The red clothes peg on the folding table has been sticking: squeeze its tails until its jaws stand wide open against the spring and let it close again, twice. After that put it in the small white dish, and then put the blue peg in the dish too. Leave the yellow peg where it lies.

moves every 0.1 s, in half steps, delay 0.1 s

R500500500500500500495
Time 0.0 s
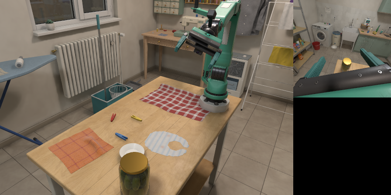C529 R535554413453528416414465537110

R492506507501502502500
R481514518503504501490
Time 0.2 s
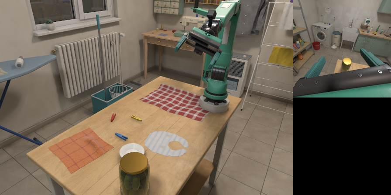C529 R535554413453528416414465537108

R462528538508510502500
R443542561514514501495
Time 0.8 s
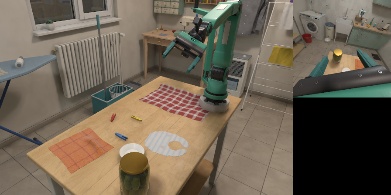C529 R521565427444540428418459540090

R424566584540516486500
R427566585539514484495
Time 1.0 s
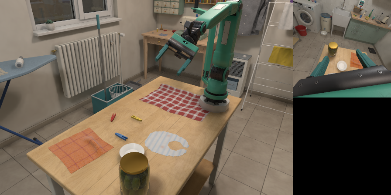C529 R515570435442550436419457539085

R426570588539512484500
R424572589539510484495
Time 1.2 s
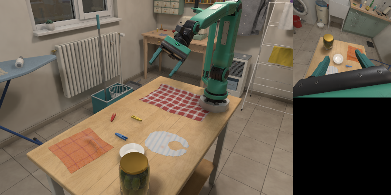C529 R509576442443560445418457538080

R423574590536510486500
R424574589532508488495
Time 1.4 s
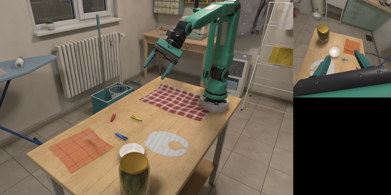C529 R502582449444569454417456535075

R423574587526508494500
R423576587521506499495
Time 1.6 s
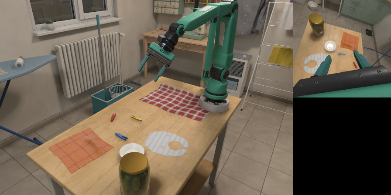C529 R496589456446575462416456533070

R424578584517506502500
R426580583517504502495
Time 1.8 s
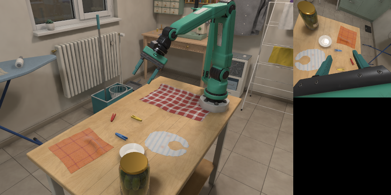C529 R489596463445577467417454531065

R428582582520502498500
R432586582522502490495
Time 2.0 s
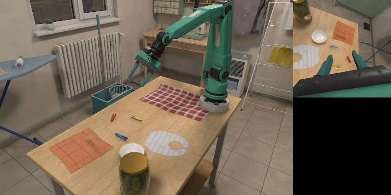C529 R483602470445579472417453530060

R436588580524500481500
R439592578524500474495
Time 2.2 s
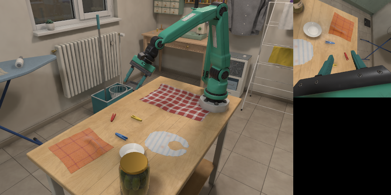C529 R477610477447582477416454527055

R442596576524498470500
R445600572522496466495
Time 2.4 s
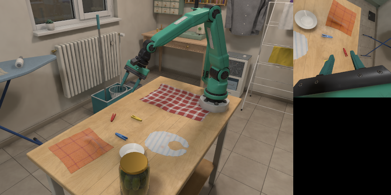C529 R472618483454587483412459524050

R448602570521496465500
R451604566518496464495
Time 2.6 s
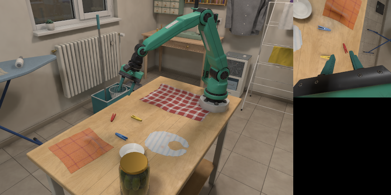C529 R467627489464593489408467520045

R455606561515494466500
R459610557512494470500
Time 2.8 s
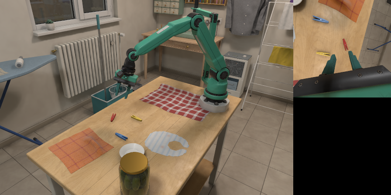C529 R463636495475597493404476517040

R464606549509494476500
R470598541504496484500
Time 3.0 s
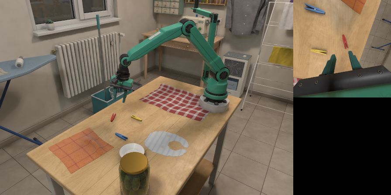C529 R460645500484599496402485515040

R477578528504496491500
R483556519
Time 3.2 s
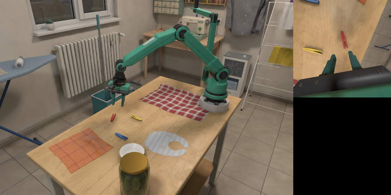C529 R457653503489599498401489513040

R490534511
hold
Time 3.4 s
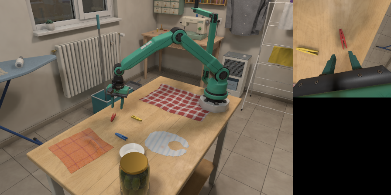C529 R456658504490599498401490512040

hold
hold
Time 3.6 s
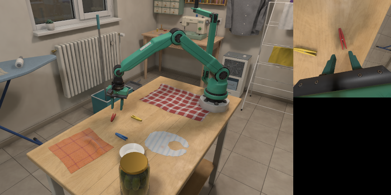C529 R455659505490599498401490512040

hold
R488504491500500500491
R476512484
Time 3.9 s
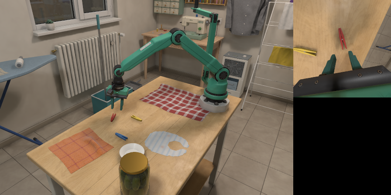C529 R455659505490599498401490512040

R475528482
R484540489
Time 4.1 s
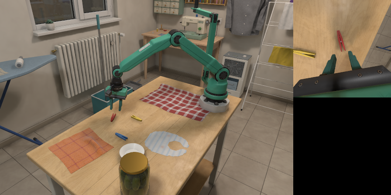C529 R453661503490599498401490512031

R492540495
R496532498
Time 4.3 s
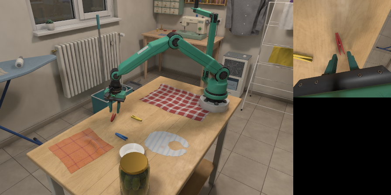C529 R452665502490599498401490512031

hold
R500508500
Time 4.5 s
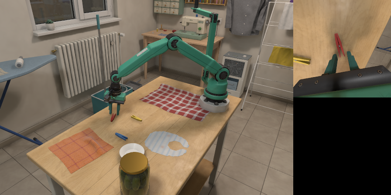C529 R452667502490599498401490512031

hold
R500500500500500500477
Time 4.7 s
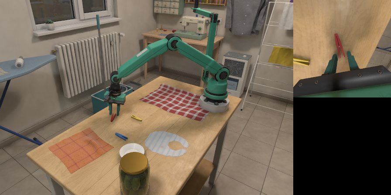C529 R452667502490599498401490512031

R500500500
hold
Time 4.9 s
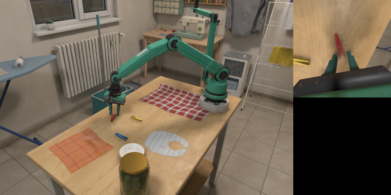C529 R452667502490599498401490512031

hold
R500502500500500500497
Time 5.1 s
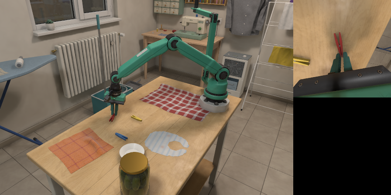C529 R452667502490599498401490512009

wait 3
R500500500500500500511
hold
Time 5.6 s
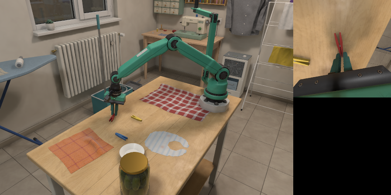C529 R452667502490599498401490512009

hold
hold
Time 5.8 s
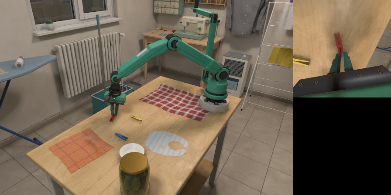C529 R452667502490599498401490512020

hold
hold
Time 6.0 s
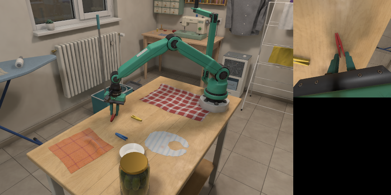C529 R452667502490599498401490512020

R500500500500500500487
hold
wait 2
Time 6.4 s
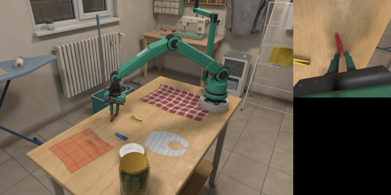C529 R452667502490599498401490512018

hold
hold
R500502500500500500497
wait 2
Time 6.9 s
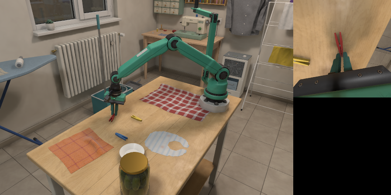C529 R452667502490599498401490512009

R500500500500500500511
hold
hold
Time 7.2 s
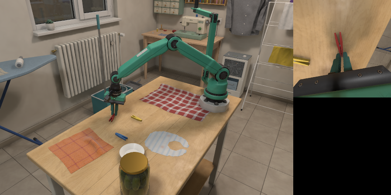C529 R452667502490599498401490512009

hold
R501500502500500500494
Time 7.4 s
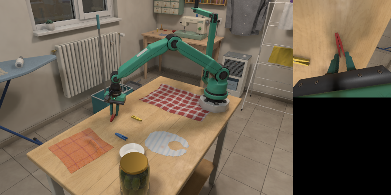C529 R452667502490599498401490512020

hold
hold
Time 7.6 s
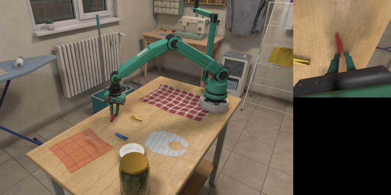C529 R452667502490599498401490512015

R500502500
R500496500
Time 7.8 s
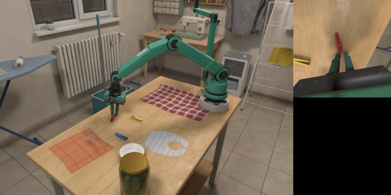C529 R452667502490599498401490512015

R500484500
R501466497
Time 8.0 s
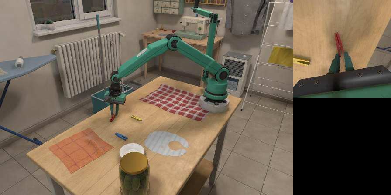C529 R452667502490599498401490512015

R502446492
R505440488500498500500
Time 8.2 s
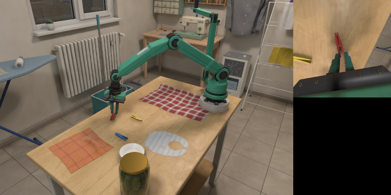C529 R452664502490599498401490512015

R505446485
R505462485500496500500
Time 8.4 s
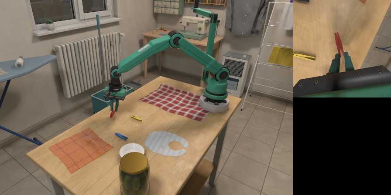C529 R452658501490599498401490512015

hold
hold
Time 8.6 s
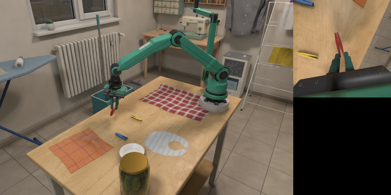C529 R453655500490599498401490511015

hold
R500500500
hold
R504498491500494500500
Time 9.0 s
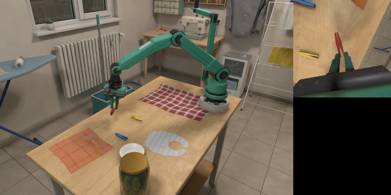C529 R453655499490599498401490510015

R510492473501484502500
R517486446501464506500
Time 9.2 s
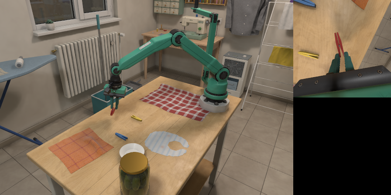C529 R453655499490599498401490509015

R523480421502444515500
R528476405502428522500
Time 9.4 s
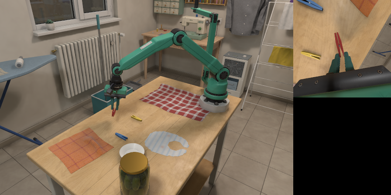C529 R455653494488599497401488498015

R528478398504420530500
R526480399504418535500
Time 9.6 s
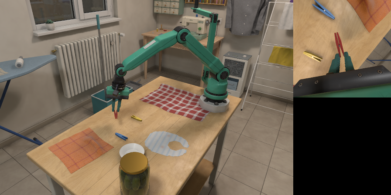C529 R457651485482598494405481476015

R526482401504420539500
R525484404505422541500
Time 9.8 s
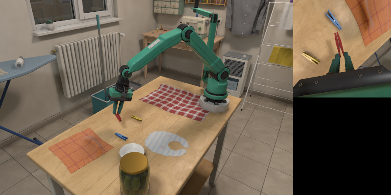C529 R459650477473596490416472453015

R526486406508422542500
R526488406512422544500
